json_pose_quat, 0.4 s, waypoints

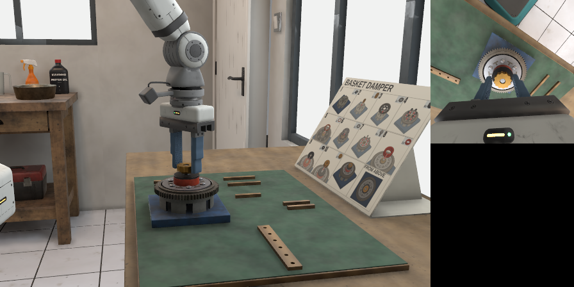R 482 254 935, 0 0 -100, -71 71 0, 46. Base. Camera 522 -593 1155, 2 98 -21, 100 -2 0
{"arm": {"position": [0.482, 0.254, 0.935], "rotation": [0.000, 0.383, -0.924, -0.001], "gripper": 0.046}, "base": [0.000, 0.000, 0.000]}

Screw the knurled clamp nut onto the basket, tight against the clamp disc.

{"arm": {"position": [0.481, 0.255, 0.933], "rotation": [0.001, 0.531, -0.848, -0.001]}}
